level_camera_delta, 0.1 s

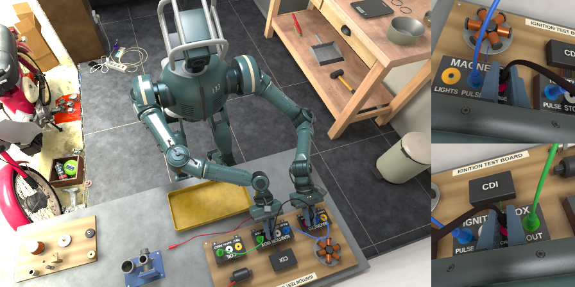R 211 989 204, 22 61 -76, -96 -1 -29, 11. L 365 990 253, 22 61 -76, -96 -1 -28, 12. Base. Camera 1050, 1 86 52, 100 -1 0

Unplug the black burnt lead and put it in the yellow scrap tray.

R500484500500500500489 L500485501500500500488 B500500500
